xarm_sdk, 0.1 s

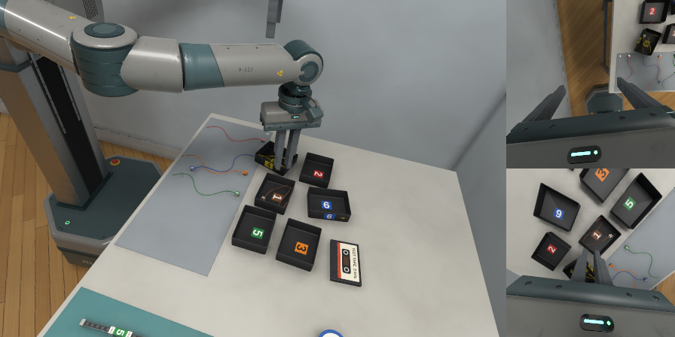R 783 -275 887, 1 -1 -100, -92 -39 0, 16. L 683 106 1085, 0 0 -100, 0 -100 0, 128. Camera 779 -852 1397, -9 72 -69, 98 19 7
right.set_servo_cartesian([782.5, -275.4, 887.2, -179.8, -0.8, -67.0])
right.set_gripper_position(106)
left.set_servo_cartesian([682.9, 106.2, 1084.5, -179.9, 0.2, 0.0])
left.set_gripper_position(850)

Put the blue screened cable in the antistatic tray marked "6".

right.set_servo_cartesian([748.9, -231.6, 880.0, -180.0, -0.3, -44.0])
left.set_servo_cartesian([682.7, 106.1, 1084.3, -179.9, 0.1, 0.1])
